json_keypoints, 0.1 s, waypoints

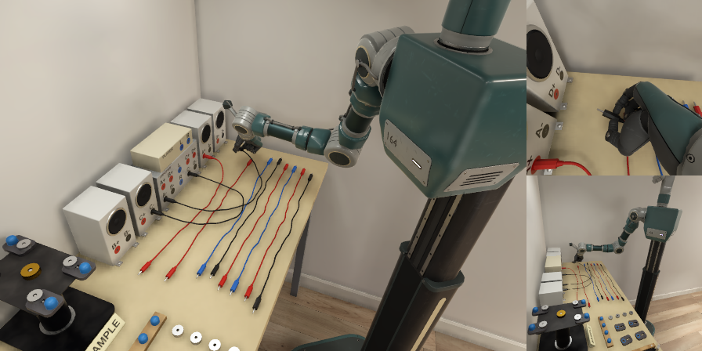R 257 -646 51, 37 -22 -90, -80 -57 -19, 2, tips 17 34 106, 19 58 108, 6 45 64, -10 42 57, -22 42 52. Base. Camera 475 440 776, -22 -77 -60, -97 25 4
{"arm": {"points": [212.7, -619.4, 159.2, 266.2, -639.5, 53.1, 248.8, -652.0, 48.9], "thumb": [17.4, 34.3, 105.8], "index": [18.7, 57.7, 107.5], "middle": [6.5, 44.5, 63.6], "ring": [-9.8, 42.0, 56.9], "little": [-21.8, 41.7, 51.5]}, "base": [0.0, 0.0, 0.000]}

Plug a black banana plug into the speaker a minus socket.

{"arm": {"points": [240.5, -638.7, 149.7, 300.2, -643.2, 45.2, 287.3, -657.6, 40.4], "thumb": [18.1, 37.8, 104.7], "index": [19.1, 53.3, 105.5], "middle": [6.5, 44.6, 63.7], "ring": [-9.9, 42.2, 56.8], "little": [-21.5, 41.7, 51.4]}, "base": [0.2, -0.2, 0.000]}
